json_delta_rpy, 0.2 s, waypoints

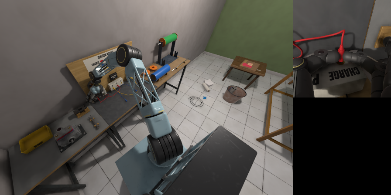R 846 136 50, 3 29 -96, -15 95 28, 4, tips 0 -16 158, 30 95 177, 0 11 160, -30 95 177. Base. Camera 1 154 829, 52 -41 -75, -62 -78 0

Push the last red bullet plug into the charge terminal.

{"arm": {"position": {"x": -0.5, "y": -0.7, "z": -0.5}, "rotation": {"roll": 0.0, "pitch": -0.1, "yaw": 0.0}, "grip": 0.04, "thumb": {"thumb_x": 0.0, "thumb_y": -0.8, "thumb_z": -0.1}, "index": {"index_x": 0.0, "index_y": -0.1, "index_z": 0.0}, "middle": {"middle_x": 0.0, "middle_y": 1.0, "middle_z": -0.1}, "ring": {"ring_x": 0.0, "ring_y": -1.0, "ring_z": 0.0}}, "base": {"forward": -0.1, "left": 0.0, "turn_left": 0.0}}
